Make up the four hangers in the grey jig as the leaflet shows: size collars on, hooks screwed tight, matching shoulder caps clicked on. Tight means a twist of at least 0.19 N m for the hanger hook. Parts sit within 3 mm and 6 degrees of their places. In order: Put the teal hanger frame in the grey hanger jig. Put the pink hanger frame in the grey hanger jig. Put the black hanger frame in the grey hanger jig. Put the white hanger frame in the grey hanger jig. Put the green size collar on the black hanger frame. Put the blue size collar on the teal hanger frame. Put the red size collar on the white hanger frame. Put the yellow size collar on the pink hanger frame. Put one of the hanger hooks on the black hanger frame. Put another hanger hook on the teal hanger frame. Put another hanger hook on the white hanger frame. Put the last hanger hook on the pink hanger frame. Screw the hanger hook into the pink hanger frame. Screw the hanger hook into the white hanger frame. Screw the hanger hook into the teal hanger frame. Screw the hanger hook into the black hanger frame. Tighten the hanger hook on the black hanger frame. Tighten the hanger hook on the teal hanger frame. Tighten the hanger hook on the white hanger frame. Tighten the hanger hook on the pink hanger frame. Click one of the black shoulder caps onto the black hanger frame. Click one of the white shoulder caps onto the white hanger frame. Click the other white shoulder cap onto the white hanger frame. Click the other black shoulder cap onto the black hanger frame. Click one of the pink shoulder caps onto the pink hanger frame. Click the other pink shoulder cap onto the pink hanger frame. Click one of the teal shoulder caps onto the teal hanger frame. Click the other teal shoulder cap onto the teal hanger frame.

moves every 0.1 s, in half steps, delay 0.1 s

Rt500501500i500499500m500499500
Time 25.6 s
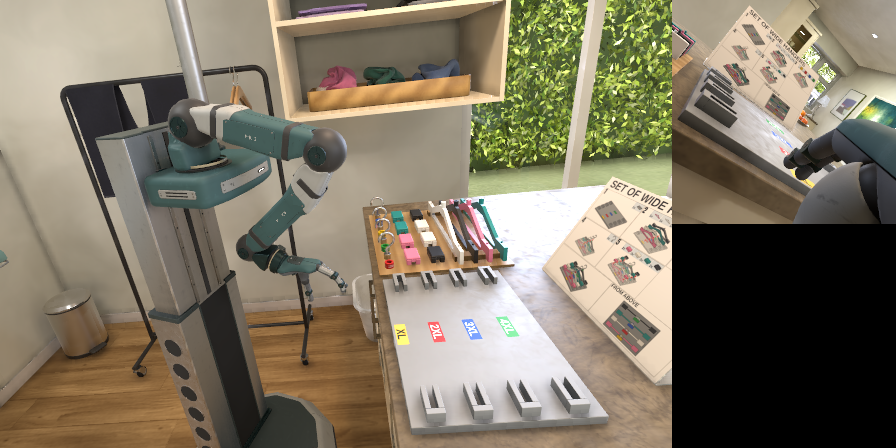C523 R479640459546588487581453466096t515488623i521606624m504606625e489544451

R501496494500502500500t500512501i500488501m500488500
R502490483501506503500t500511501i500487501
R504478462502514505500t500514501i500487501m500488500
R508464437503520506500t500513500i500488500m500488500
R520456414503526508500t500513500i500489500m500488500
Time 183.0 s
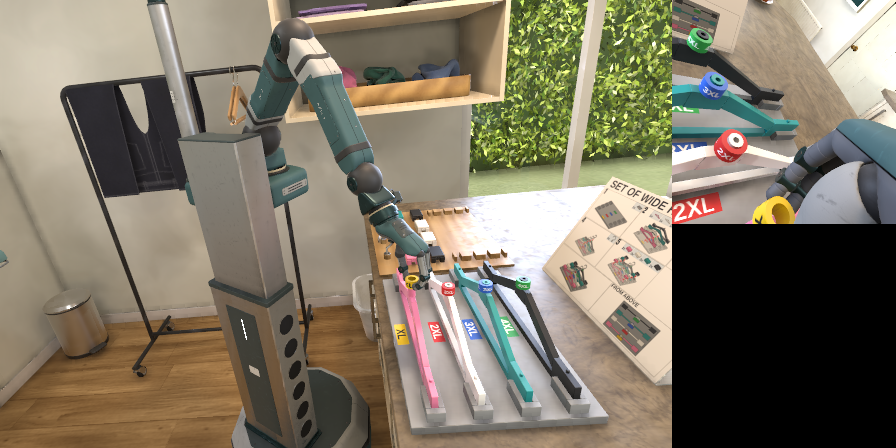C523 R530611421501600500560500420021t517528624i521564626m504564625e477487482

R497504501500502500500
R497506501501502498500
R497508501t499508498
R499508502
R500506500
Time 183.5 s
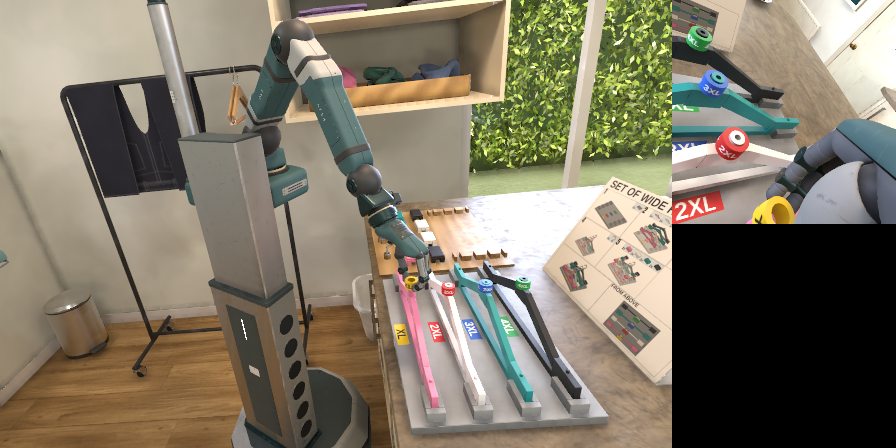C523 R530612421502600501560499420021t517528624i521564626m504564625e477488482

R500506500
hold
hold
hold
R500504500
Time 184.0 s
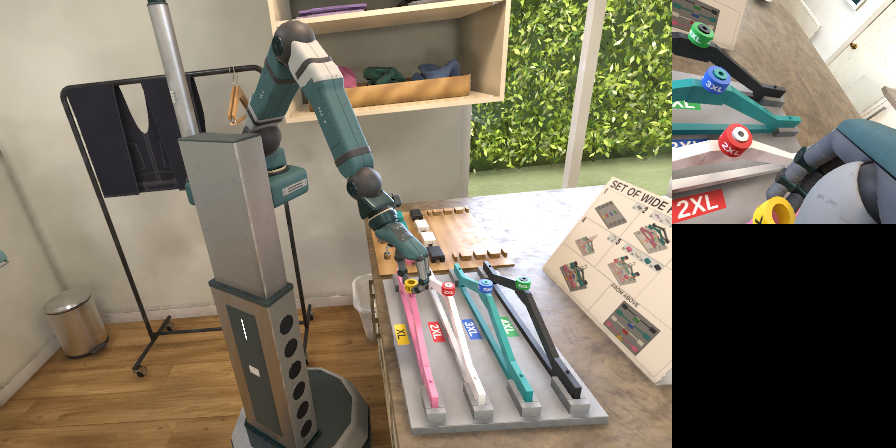C523 R530613421502600500560499420021t516528624i521564626m504564625e478489481

R500508500
R500512500
R500514500
R500514500
R500512500
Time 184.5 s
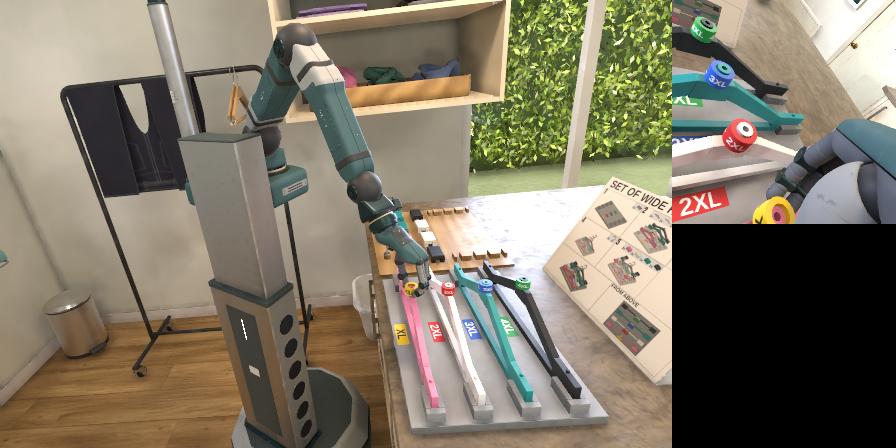C523 R530616421502600501560499420021t516528624i521564626m504564625e478490480

hold
hold
hold
Rt500504499i500497499m500499500
Rt500501500i500499500m500499500
Rt500498500i500502500m500502500
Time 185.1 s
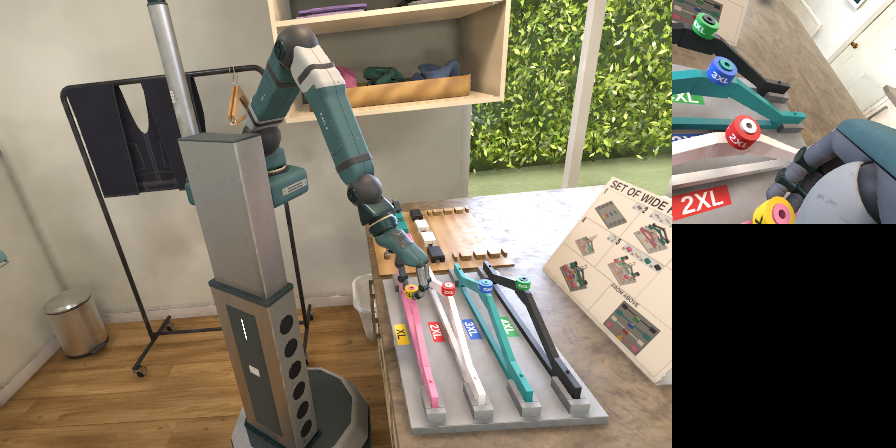C523 R530617421502600500560499420021t516528624i522564626m504564626e479491480

Rt500496500i500504500m500504500
Rt500492500i500510500m500510500
hold
Rt499496500i500505500m500505500
hold
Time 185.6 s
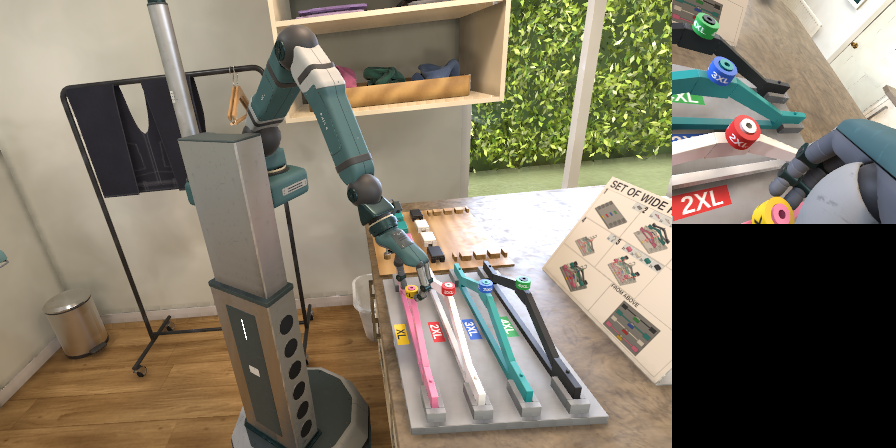C523 R530617421502600500560499420037t516521624i522573626m504572626e479491480

hold
hold
R500496500
R500488500
R500478500
R500470500
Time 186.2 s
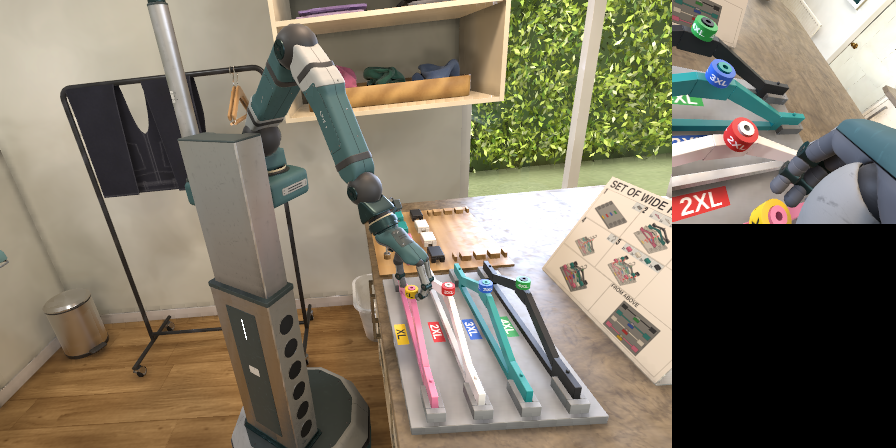C523 R530616421502600500560499420039t515520624i522574626m504574626e479490480

R499462502
R499454502
R500456500
R500468500
R500482500
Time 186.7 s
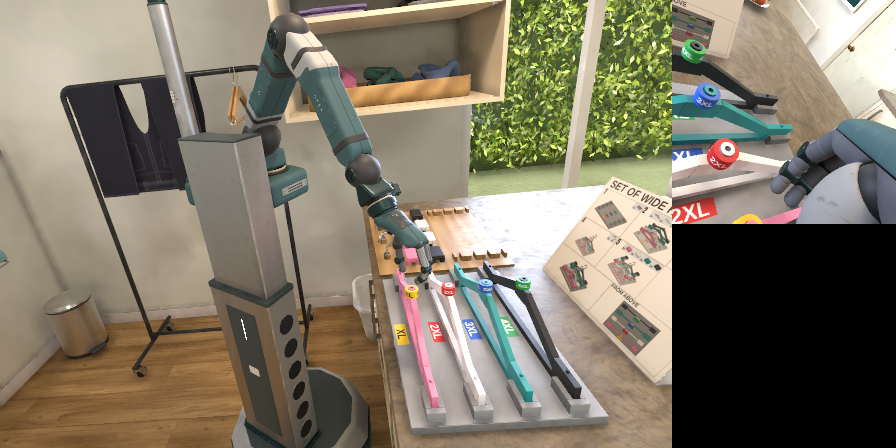C523 R530605421502600500560499420039t515520624i522574626m504574626e475485485

hold
hold
hold
B500500503
B500500511
B500500522
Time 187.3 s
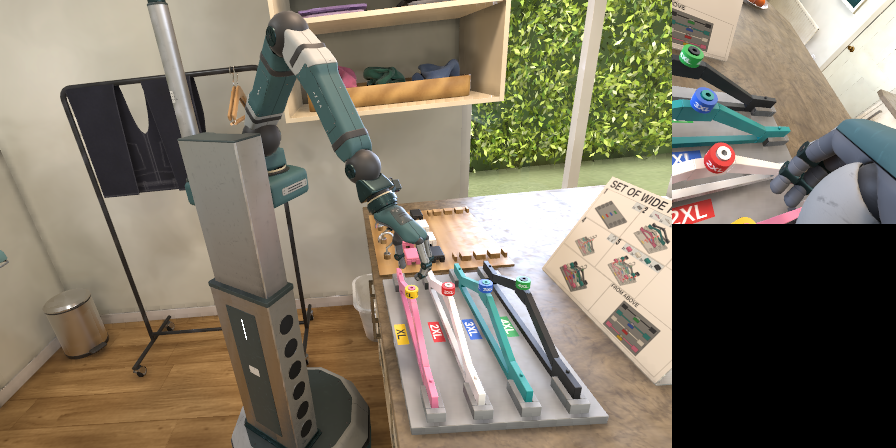C523 R530604421502600500560499420039t515520624i522574626m504574626e474483486

B500500535
B500500546
R502500501 B500500557
B500500565
B500500572
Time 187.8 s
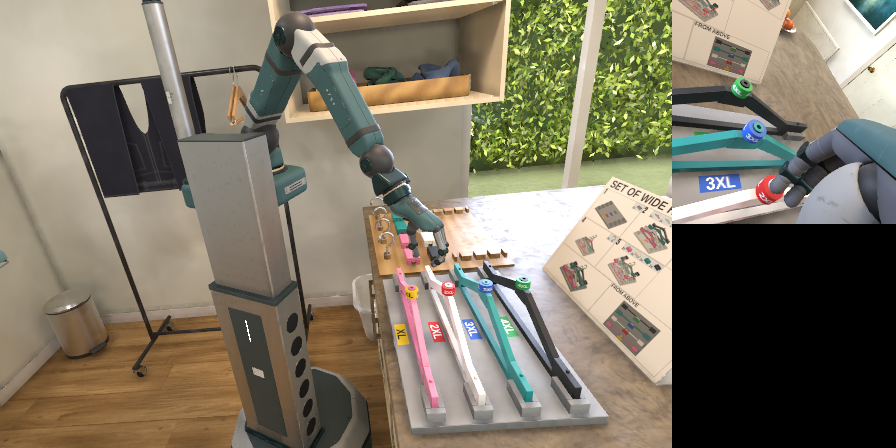C523 R542604435502600501570499428039t515520624i522574626m504574626e478483492

R499500502 B500500577
B500500581
B500500582
B500500582
B500500580
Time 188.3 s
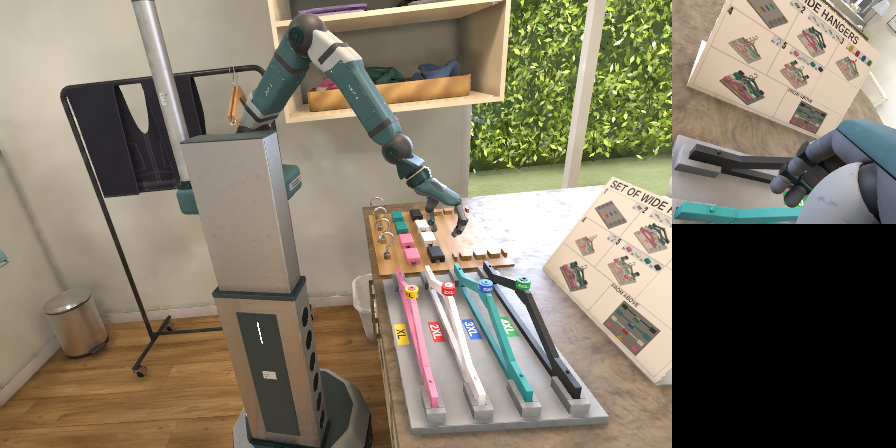C523 R561604469501600501587499450039t515520624i522574626m504574626e484483506

B500500576
B500500569
B500500562
B500500553
R500498500 B500500542
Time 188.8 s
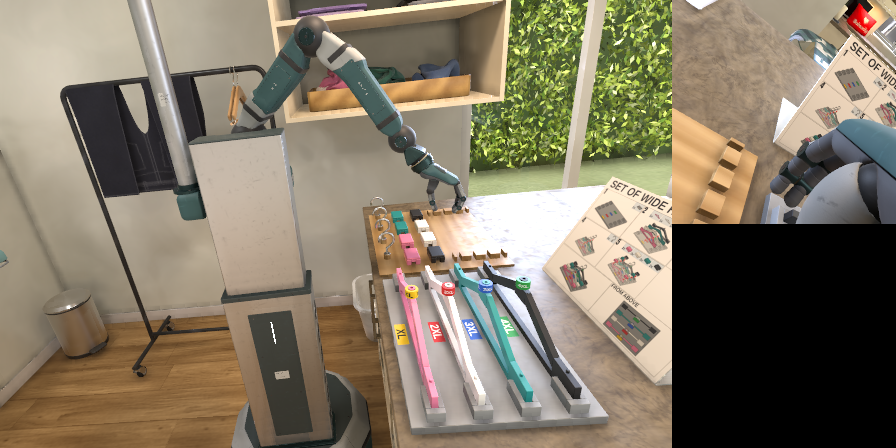C523 R569604505501600502597499475039t515520624i522574626m504574626e486483521

B500500530
R501500498 B500500518
B498500507
R499500497 B490500501
B476500499
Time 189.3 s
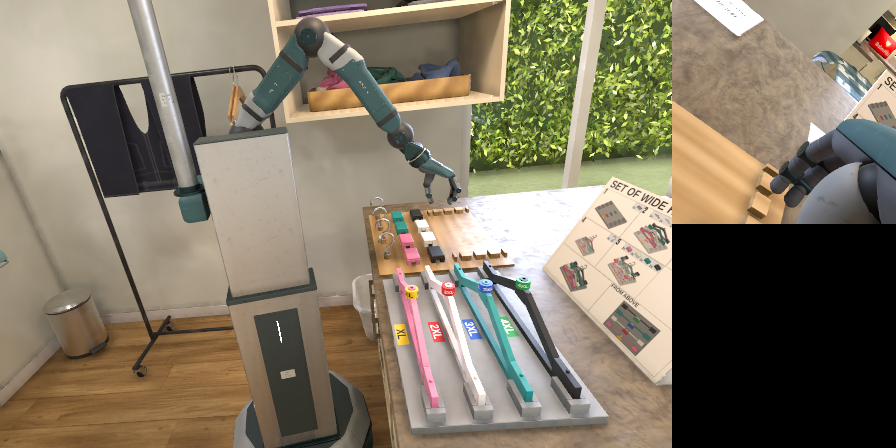C523 R570604518501600501599499484039t515520624i522574626m504574626e485483526

R500500496 B460500499
B449500499
B441500500
B439500500
B441500500
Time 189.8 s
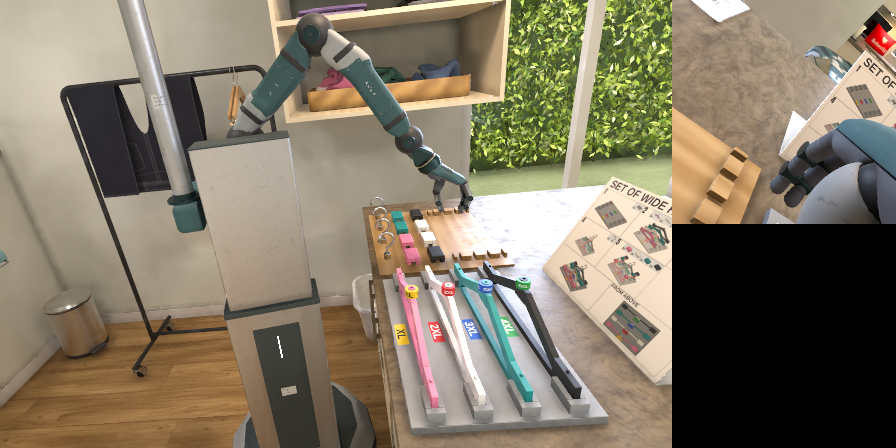C523 R573604498501600502599499484039t515520624i522574626m504574626e489483505

B449500500
B460500500
B475500500
B491500498
B499500491
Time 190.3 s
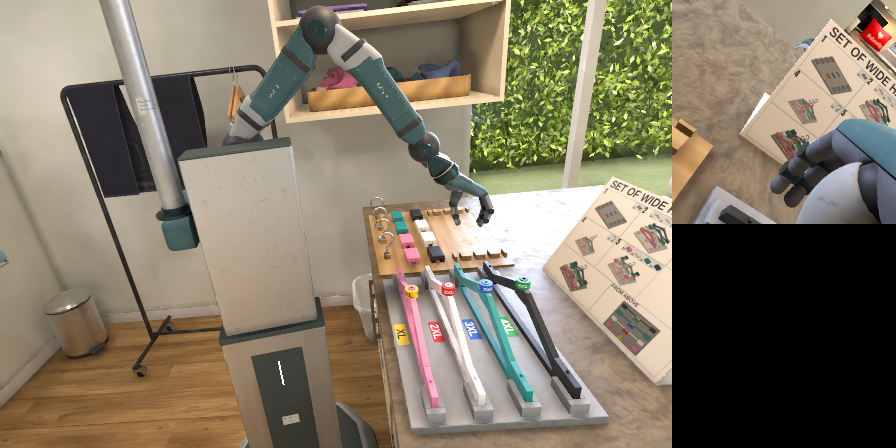C523 R577604474501600502599499484039t515520624i522574626m504574626e493483482

B501500480
R499500497 B500500466
B500500453
R499500497500502500500 B500500443
B500500434
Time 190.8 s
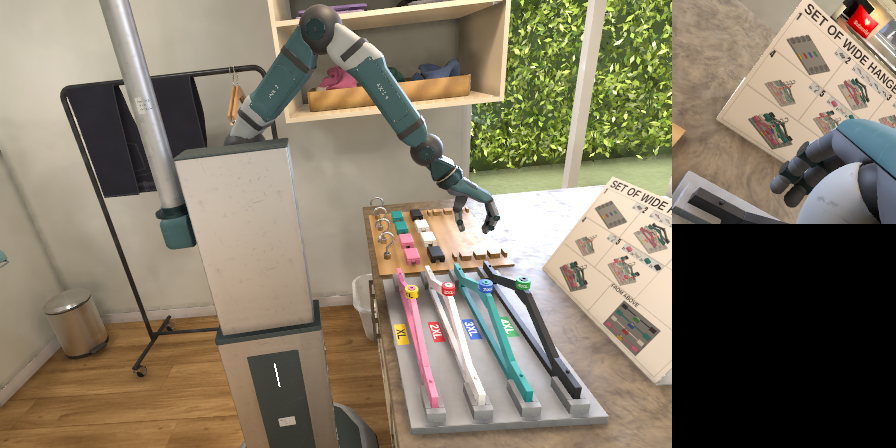C523 R577604461501600501597499475039t515520624i522574626m504574626e493483477

B501500427
R501500498 B500500422
R501500498500500500500 B500500420
B500500420
B500500422
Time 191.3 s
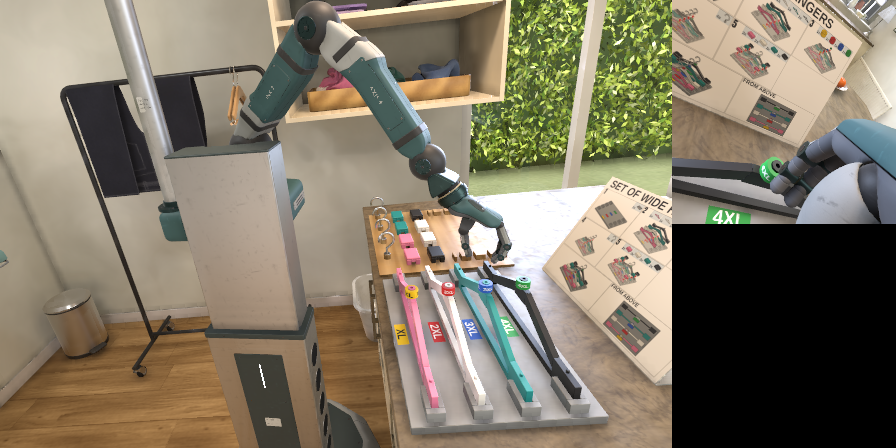C523 R568604426501600501587499451039t515520624i522574626m504574626e492483462

B500500426
B500500433
B500500442
B500500452
R499500502 B500500464
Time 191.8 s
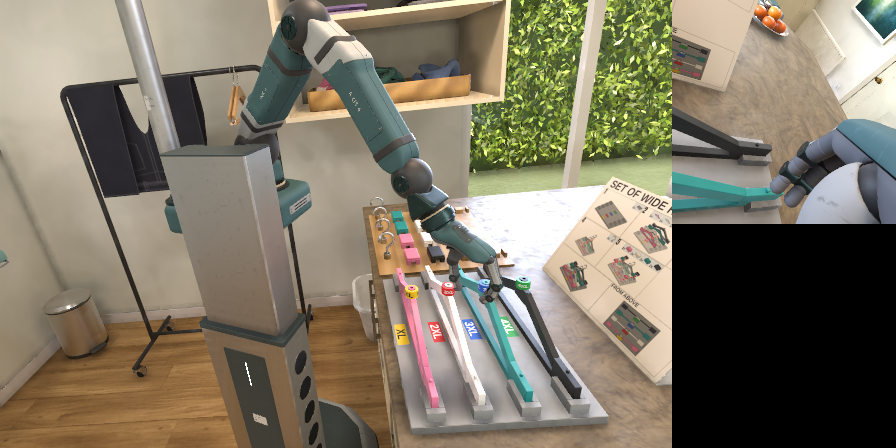C523 R552604395502600501572499430039t515520624i522574626m504574626e487483449

B500500477
R502498501
R502498501
hold
hold
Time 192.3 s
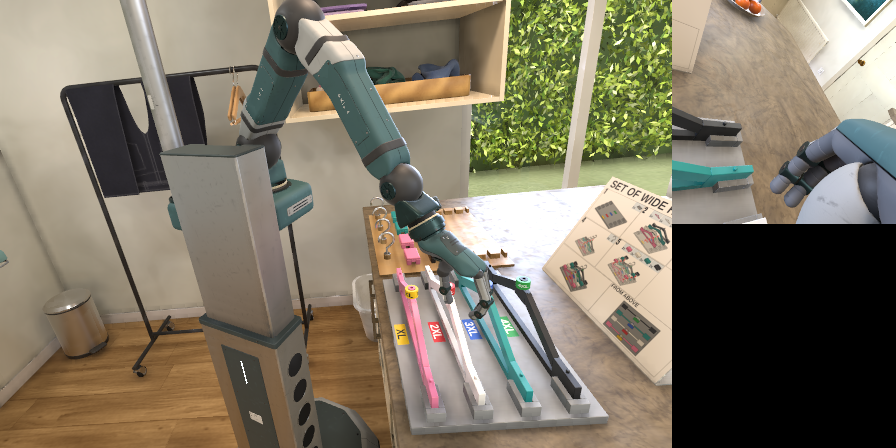C523 R546604387502600501566499425039t515520624i522574626m504574626e485483446

hold
R500488500t500502500i499498500m500499500
R500470500t500506499i499496499m500497499
R499444502t500502500i500499500m500499500
R499430511503502499500t500505499i500497499m500498499
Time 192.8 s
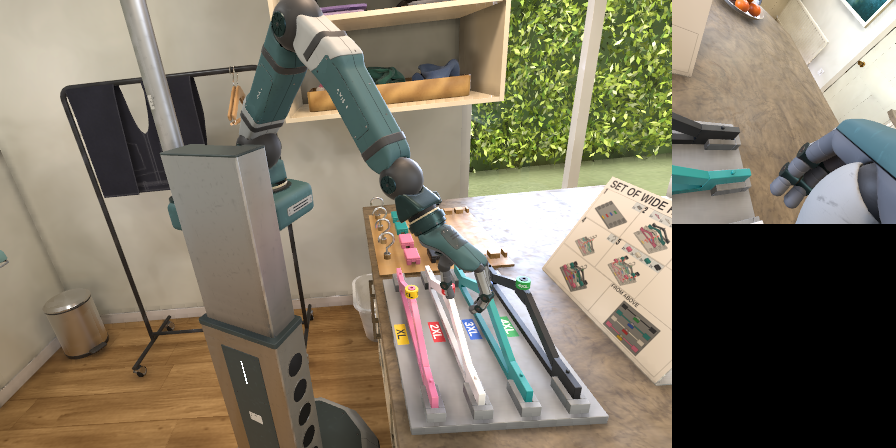C523 R546600387502600501567499425034t515523624i521571625m504572625e484482447

R492442545513514496500t500507499i500495499m500497499
R486470583526524493500t500501500i500499500m500499500
R482500612534532491500t500503500i500498500m500498500
R481518623536536492500t500496501i500502501m500500501
R481526628537536494500
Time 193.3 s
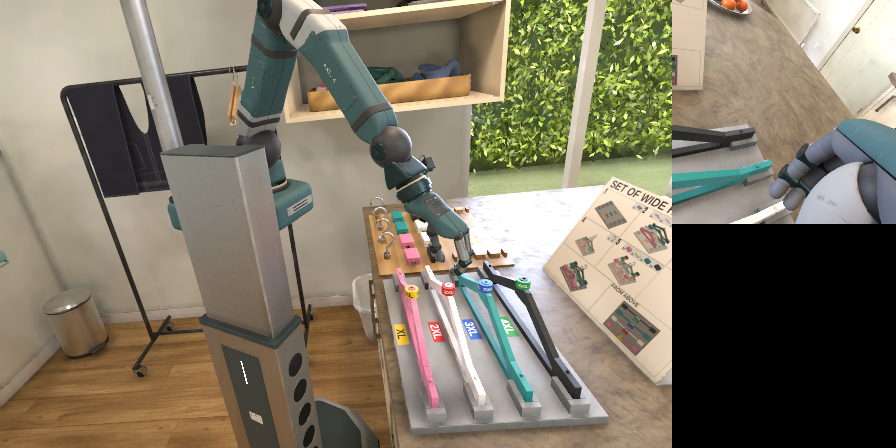C523 R543591405509598518552511416027t515527624i521569625m504570625e477473458

R481526628536534496500
R482526630534534500500t500498500
R483526631533532501500
R485526632532530503500
R484526634529528506500
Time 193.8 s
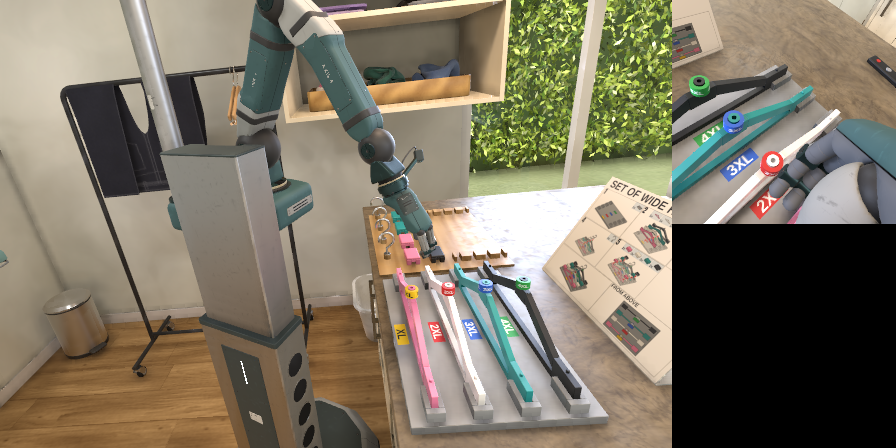C523 R538597438520589542526536410031t515524624i521570626m504570626e475469468

R483526636528526508500
R483526636524524510500
R485526637522522514500
R487526638519520515500
R487526638516516517500
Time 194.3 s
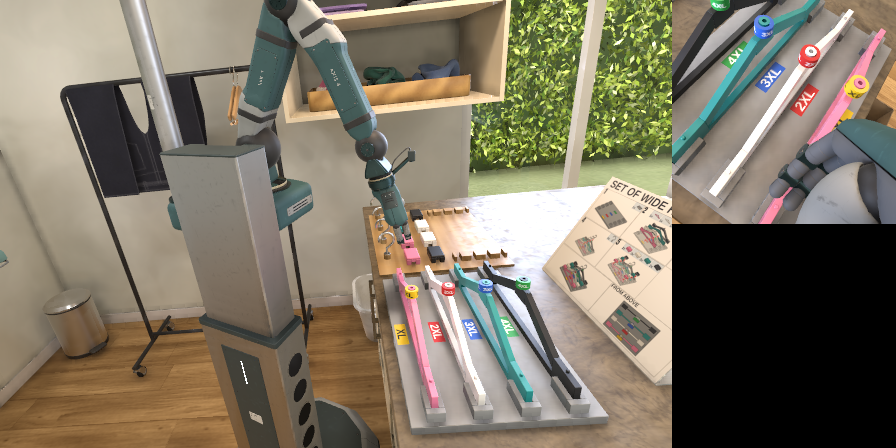C523 R533604472524580555502556417032t515523624i521570626m504570626e477468478

R484526638513514518500
R483524640509512518500
R483524636506510519500
R486532617502508517500
R489538591500506513500
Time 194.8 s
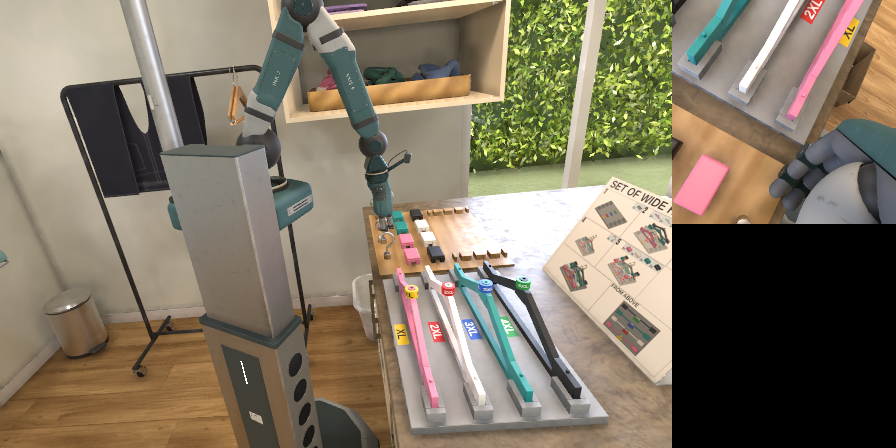C523 R528611508518579559482561423032t515523624i521570626m504570626e486471495

R495538554
R500530522499500502500
R500518504500500500500
R500508500
hold
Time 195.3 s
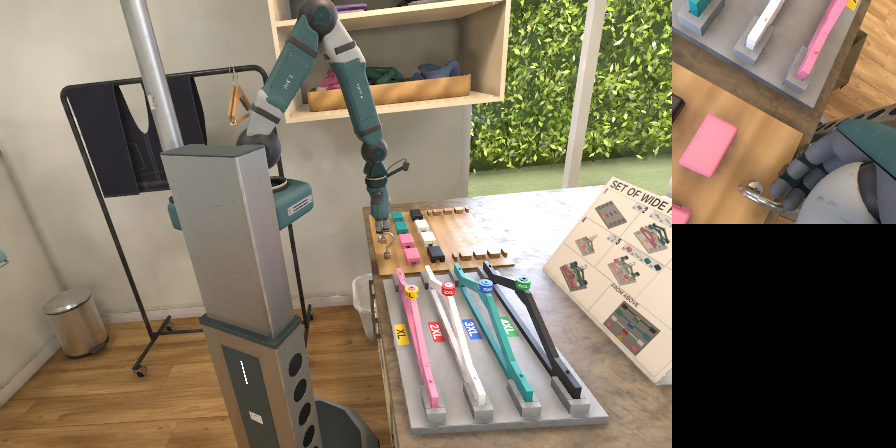C523 R527618515516580558479560423032t515523624i521570626m504570626e491475500

hold
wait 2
R501508498
R501518498
R503532499
R501540498
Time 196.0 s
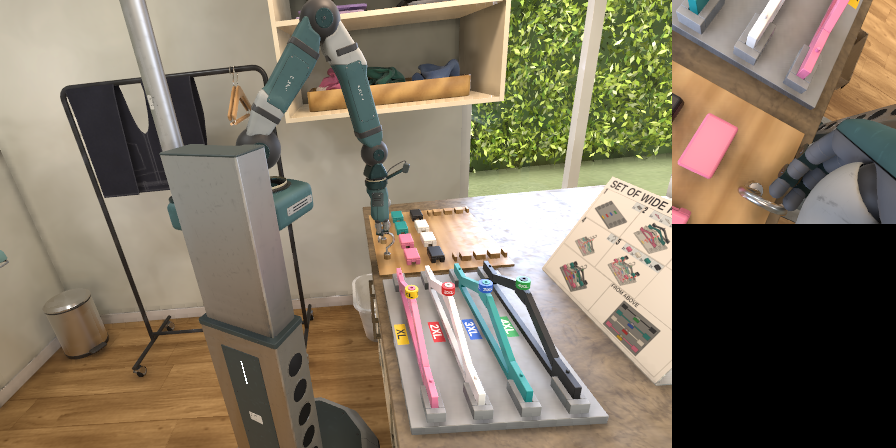C523 R527619515516580558479560423032t515523624i521570626m504570626e493477501

R501540498
R500536500
R502524505
R503512511500498500500
hold
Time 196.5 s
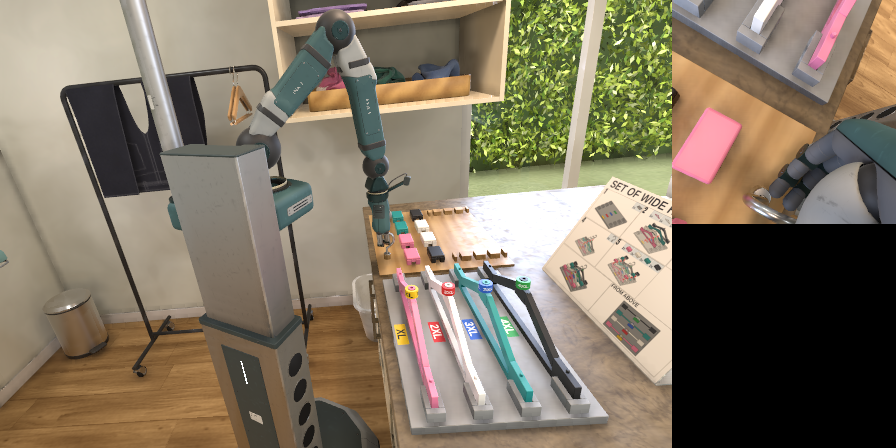C523 R527629515516580558479560423032t515523624i521570626m504570626e501484503

R498500504
hold
hold
Rt500505500i500494500m500494500
hold
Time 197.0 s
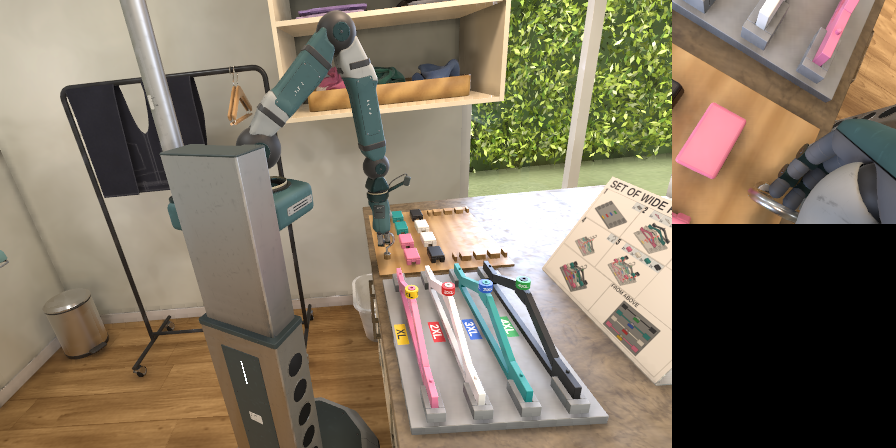C523 R527629516516580558479560423031t515523624i521570626m504570626e502484504

Ri500494499m500494499
Rt500504500i500494499m500494499
Rt500504500i500495500m500494500
Rt500504500
Rt500504500i500496500m500495500
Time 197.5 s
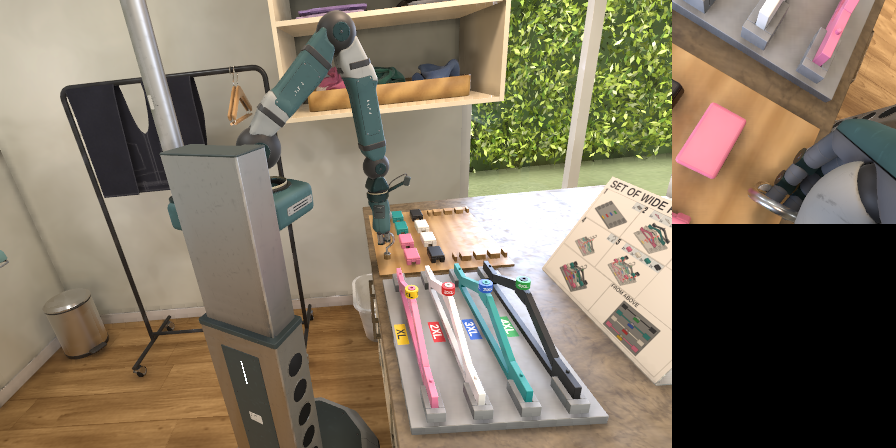C523 R527629516516580558479560423015t515530624i521560625m504560625e502484504

Rt500504500i500495500m500494500
Rt500504500i500495500
Rt500504500i500495500m500495500
Rt500504500i500495500m500496500
Rt500504500i500496500
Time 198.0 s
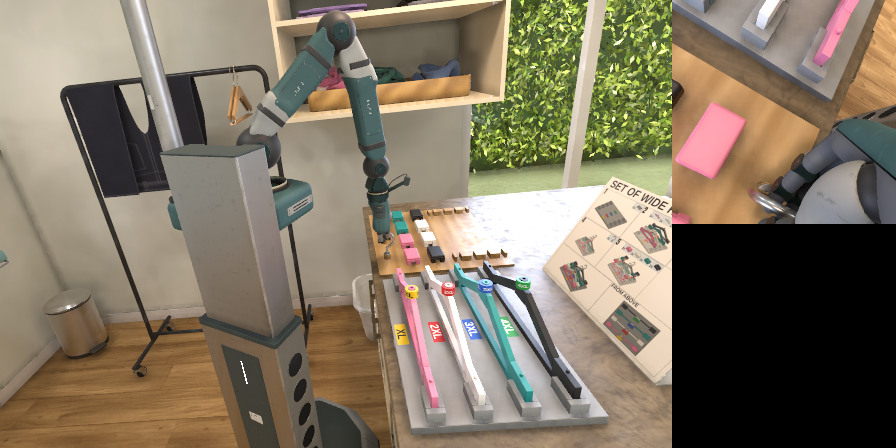C523 R527629516516580558479560423002t515536624i521554626m504553626e502484504

Rt500504500i500497500
R500494500t500505500
R500488500t500503500
R500482500t500502499i500496499m500498499
R500476500
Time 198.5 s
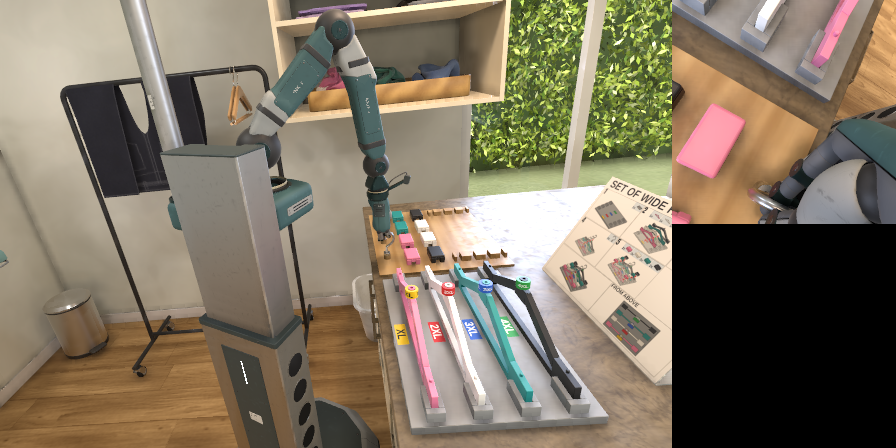C523 R527627516516580558479560423000t515540625i521552626m504551626e501483504

R502468501t500503499i500494498m500497499
R500464500i499496499m500498500
R500470500
R500480500i499497499
R500490500
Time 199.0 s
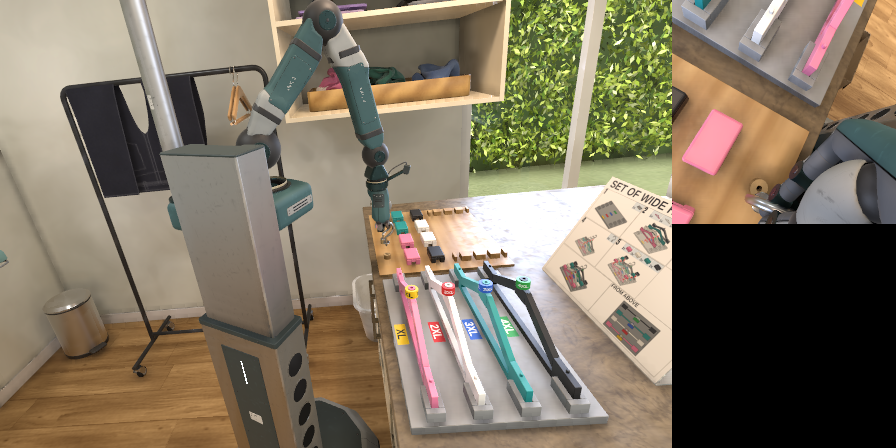C523 R527620516516580558479560423000t515539625i521550625m504548625e494478502

hold
hold
hold
R505494496500504500500
R508490489500508500500
R515486472500516500500
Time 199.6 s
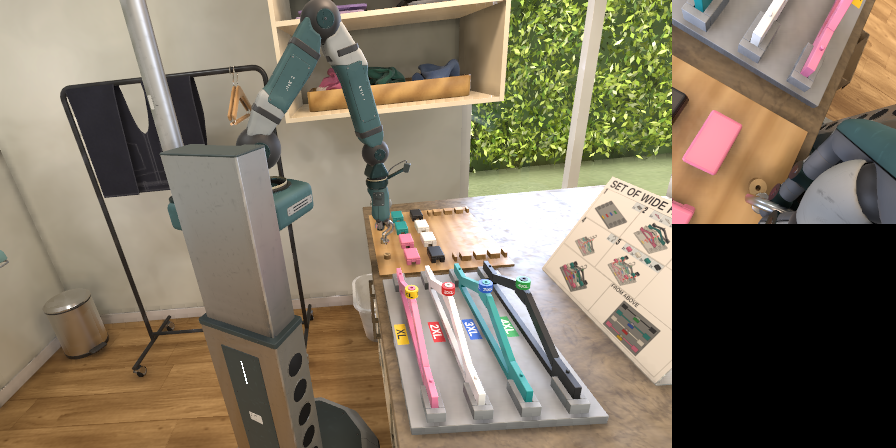C523 R528619516516580558479560423000t515539625i521550625m504548625e493476501

R523484456500526500500
R535480437500536500500
R543478426500544500500
R550474413500550500500
R554472406500554500500
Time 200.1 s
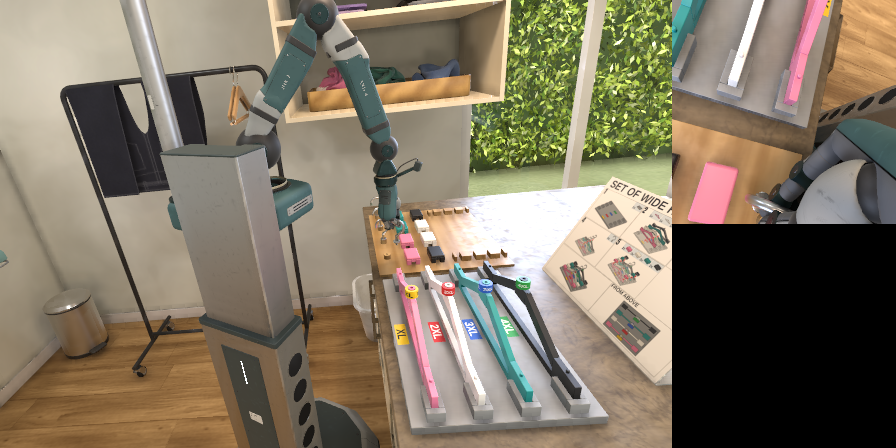C523 R535614503530580552460560431000t515539625i521550625m504548625e492475494

R558472402500554500500
R562472399500554500500
R564470396500554500500
R565468392500554500500
R565468389500552500500
